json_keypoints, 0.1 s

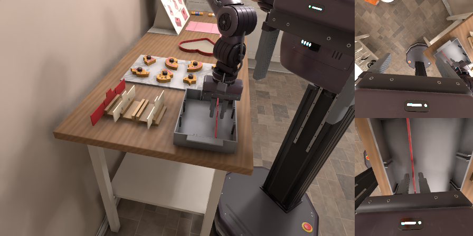R 342 -126 44, 0 -1 -100, 75 -66 1, 22. L 490 153 330, 0 0 -100, 0 -100 0, 110. Base. Camera 777 297 493, -44 -65 -63, -85 53 4
{"right": {"points": [341.8, -125.2, 163.6, 326.6, -112.2, 43.5, 357.7, -139.9, 43.8]}, "left": {"points": [490.3, 152.4, 449.8, 489.9, 87.5, 329.8, 489.9, 217.5, 329.9]}, "base": [0.0, 0.0, 0.000]}

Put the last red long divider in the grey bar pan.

{"right": {"points": [341.3, -125.6, 176.0, 326.2, -112.6, 55.9, 357.3, -140.3, 56.2]}, "left": {"points": [489.3, 152.3, 450.3, 489.1, 87.4, 330.3, 489.1, 217.4, 330.3]}, "base": [0.0, 0.1, 0.000]}
